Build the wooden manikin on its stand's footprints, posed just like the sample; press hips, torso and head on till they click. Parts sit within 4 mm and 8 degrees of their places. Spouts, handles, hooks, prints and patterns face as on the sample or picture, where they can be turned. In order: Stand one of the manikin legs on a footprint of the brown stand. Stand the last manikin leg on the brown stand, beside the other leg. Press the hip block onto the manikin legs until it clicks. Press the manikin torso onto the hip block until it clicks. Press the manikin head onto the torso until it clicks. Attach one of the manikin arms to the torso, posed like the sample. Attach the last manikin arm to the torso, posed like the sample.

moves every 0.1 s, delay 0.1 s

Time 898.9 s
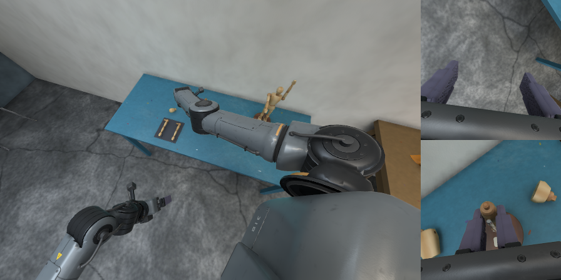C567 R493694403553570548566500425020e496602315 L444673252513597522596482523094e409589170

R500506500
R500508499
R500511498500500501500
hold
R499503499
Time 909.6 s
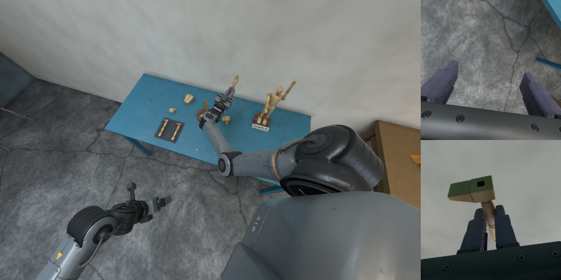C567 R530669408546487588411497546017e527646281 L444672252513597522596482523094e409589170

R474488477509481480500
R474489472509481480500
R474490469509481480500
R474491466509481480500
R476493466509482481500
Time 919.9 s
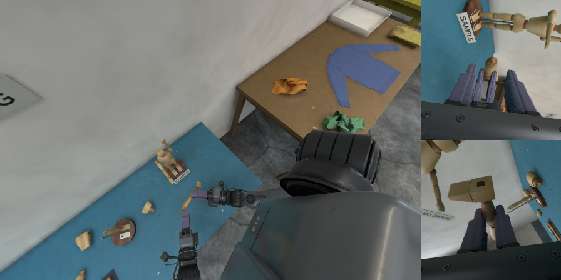C567 R477690260400502509498592461017e606638264 L472682241483538591503408539043e449624119

hold
L499501503
L499502506
L498504510
L498506513
L497506515501500499500
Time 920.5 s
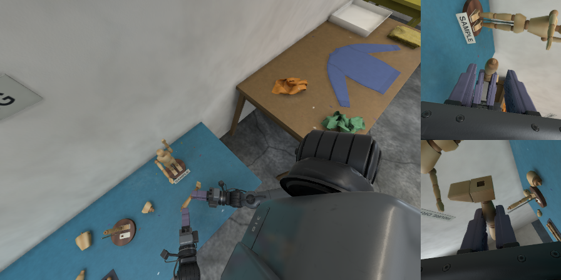C567 R477690260400502509498592461017e606638264 L472683243483538591502408539043e449626121

L497506516
L497505513
L499504509
L499503505
L499501503
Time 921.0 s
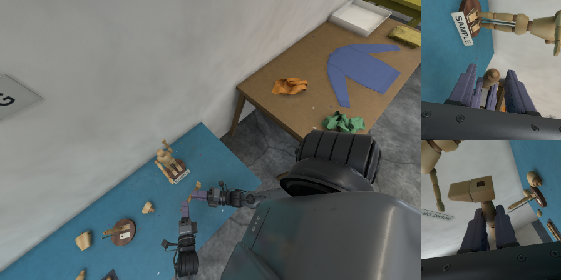C567 R477690260400502509498592461017e606638264 L470686251483537591502407538043e450630126

L500500502
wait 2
L500500500500500500460
L500500500500500500460
L500500500500500500460
hold
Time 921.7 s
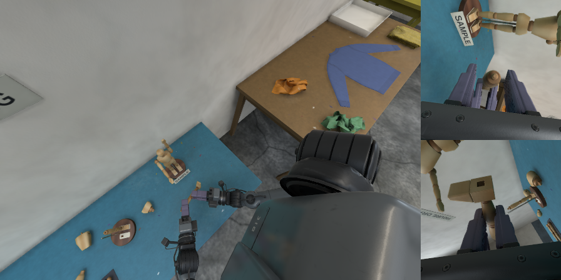C567 R477690260400502509498592461017e606638264 L470686252483537591502407538043e450631127

L500500500500500500460
L500500500500500500472
hold
hold
R500500500500500500517
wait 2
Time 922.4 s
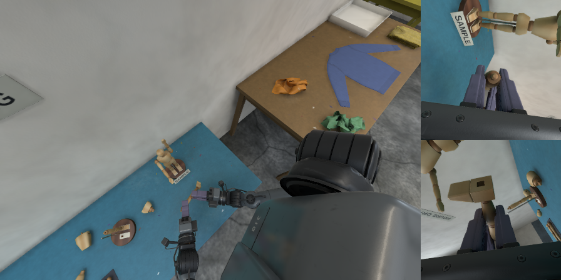C567 R477690260400502509498592461017e606638264 L470686252483537591502407538020e450631127

hold
hold
hold
R501500500
R504500500
R509500499
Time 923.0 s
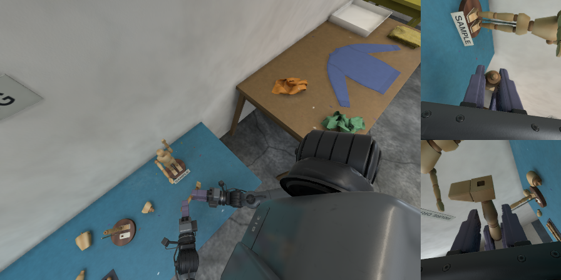C567 R478690260400502509498592461034e607638264 L470686252483537591502407538020e450631127

R517500499
R521500498
R518500499 L500500500
R512500499
R505500499
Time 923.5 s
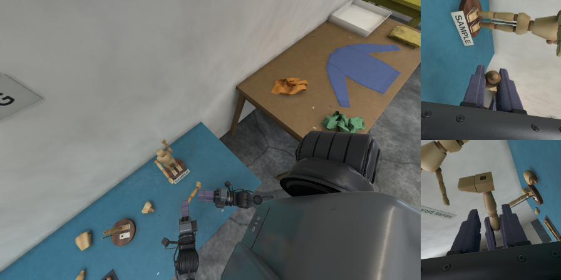C567 R487690259400502509498592461034e612634265 L470686252483537591502407538020e450631127

hold
R500500500
hold
R501499501
R503496503
R506493508
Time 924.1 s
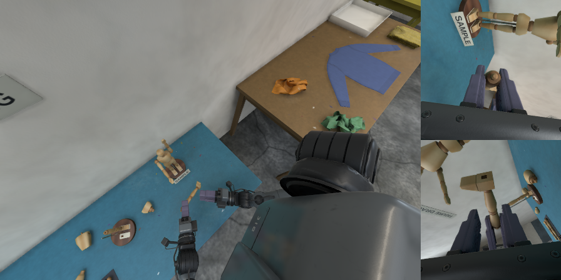C567 R488689260400502509498592461034e613633266 L470686252483537591502407538020e450631127

R508488517499500501500
R508483527498501501500
R506479536497501502500
R503477543497501503500
R500476546498500502500
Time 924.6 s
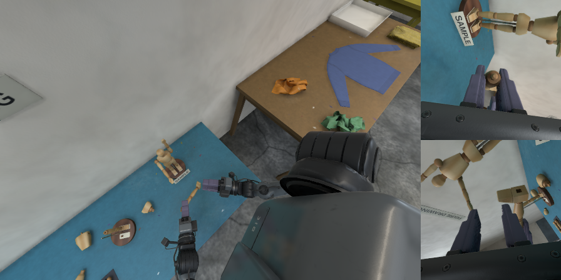C567 R491679276401499510495591458034e619628274 L470686252483537591502407538020e450631127

R497476547498500502500
R495477547498500502500 L500500500
R494477546499500502500e501494519
R494476545
R494475545500500501500
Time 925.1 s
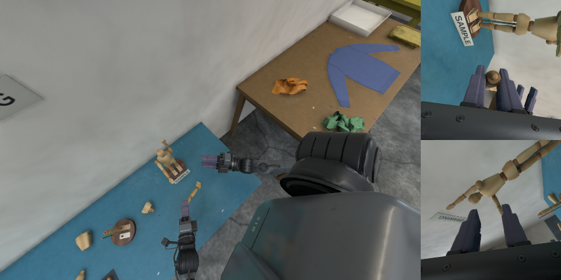C567 R488666302401497510493589456034e621623286 L470687252483537591502407538020e450631127

R494475545
R494474544500499501500
R494473543501499500500
R494470542
R496468540501500499500
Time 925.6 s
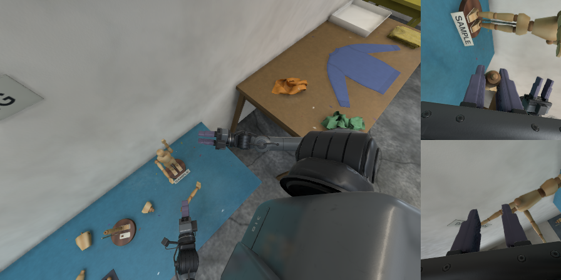C567 R485653324400496508493590456034e620619298 L470687252483537591502407538020e450631127

R497466538501500499500
R499463534502500498500
R501461530503501497500
R502463523503501497500
R503467517502501498500
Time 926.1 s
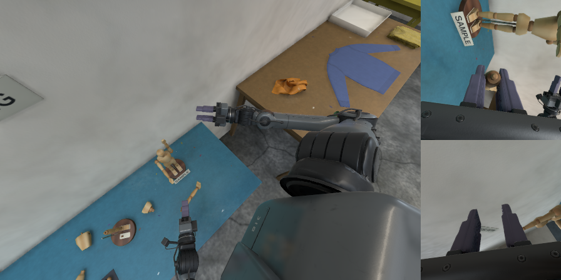C567 R485631344400501508497592460034e622606311 L470687252483537591502407538020e450631127

R503476511501501499500
R502485505501500499500
R501492502
hold
hold
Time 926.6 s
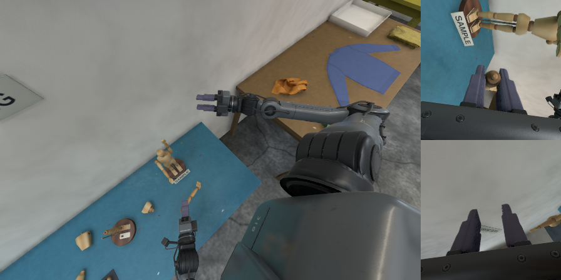C567 R486623347400502509498592461034e624602312 L470687252483537591502407538020e450631127

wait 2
B500501500
B502508501
B505517503
B506521503
B504514502
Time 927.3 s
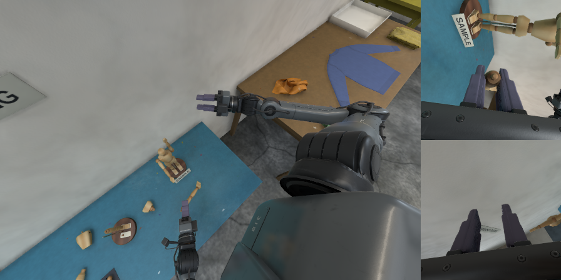C567 R486623347400502509498592461034e622602312 L470687252483537591502407538020e449631126

hold
hold
hold
hold
hold
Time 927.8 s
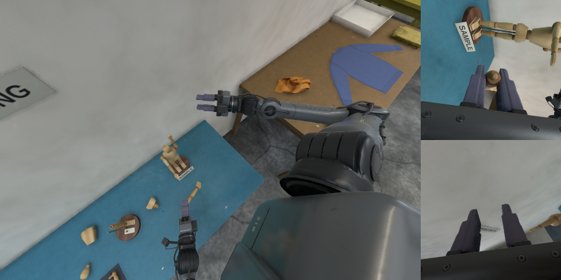C567 R486623347400502509498592461034e623602312 L471687252483537591502407538020e450631127

hold
hold
hold
hold
L494498499
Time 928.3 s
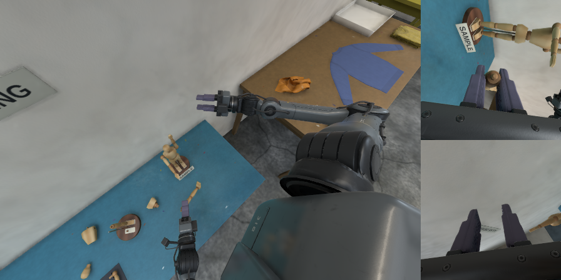C567 R486623347400502509498592461034e624602312 L470687252483537591502407538020e450631127

L487496497500500501500
L477493493499502503500
L469492489498504506500
L462491484497507510500
L459491480495510514500
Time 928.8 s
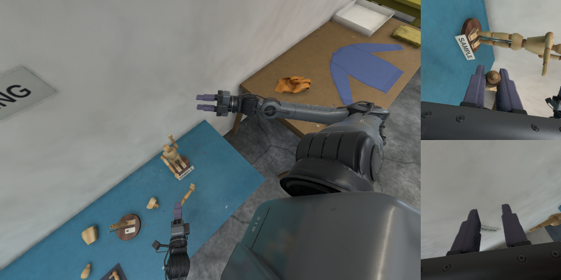C567 R486623347400502509498592461034e624602312 L461684249484538591508408539020e444624123

L457492476494513517500
L457494474493514520500
L458495472492514520500
L458496471491513520500
L457498471491513519500
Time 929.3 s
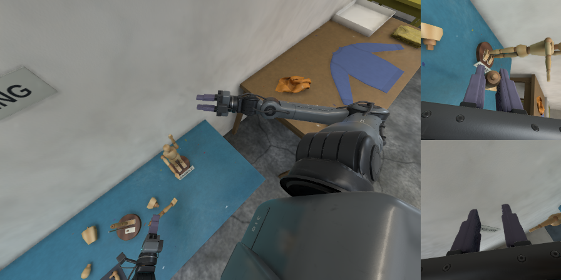C567 R486623347400502509498592461034e624602312 L435680233492546588550425544020e434599111

L456500471491513519500
L455501472490513519500
L455504474489513519500
L456507479488513520500
L457509485488513520500
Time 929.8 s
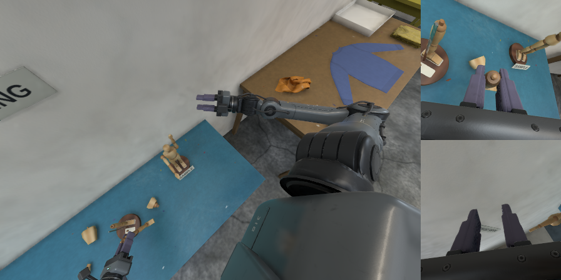C567 R486623347400502509498592461034e624602312 L410681218494560580583459537020e433588108

L461513494487513518500
L467516501487512517500e485506519
L476516507489509514500
L484515509491507510500
L492513507494504506500
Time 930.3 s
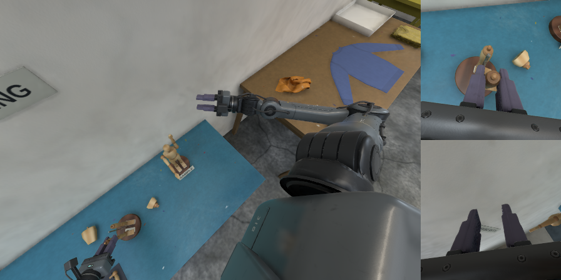C567 R485623347400502509498592461034e624602312 L392688217489574566597494522020e426592117

L496509505497502503500
L499506502
L500503500
hold
L500500500
